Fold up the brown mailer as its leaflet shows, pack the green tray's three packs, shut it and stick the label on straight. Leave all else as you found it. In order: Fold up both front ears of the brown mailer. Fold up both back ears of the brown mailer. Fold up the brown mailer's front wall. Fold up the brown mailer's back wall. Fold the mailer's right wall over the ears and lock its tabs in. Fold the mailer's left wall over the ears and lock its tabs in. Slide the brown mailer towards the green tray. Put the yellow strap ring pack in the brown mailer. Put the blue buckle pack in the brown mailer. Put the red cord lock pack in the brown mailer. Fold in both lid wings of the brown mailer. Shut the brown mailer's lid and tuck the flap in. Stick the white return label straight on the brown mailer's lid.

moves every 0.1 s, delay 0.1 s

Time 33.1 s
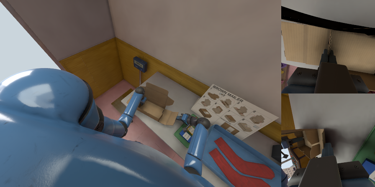C555 R574697321454576545571562468000e561653225 L503709360506600506585498447007e467652283

R486506512499500501540 L500511499501500501500
R487514512498500499540
R484509513498500498540 L499510500
R481500514499500498533
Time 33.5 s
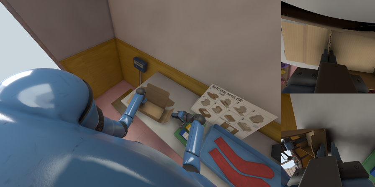C555 R568697326453577544571562467029e560652229 L503710360505600508585500447007e467652284

R480492514500500498500
R481488513500500496500
R482491513501501493500
R482498514502502489503
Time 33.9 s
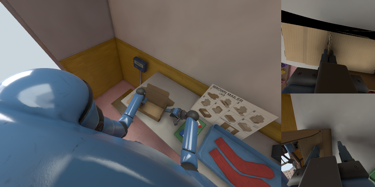C555 R560695331457579544573559466062e559652230 L504710360505600508585500447007e467652283

R483506512501503484500
R485511510499504481497
R488515509498505481500
R490517507499506482492
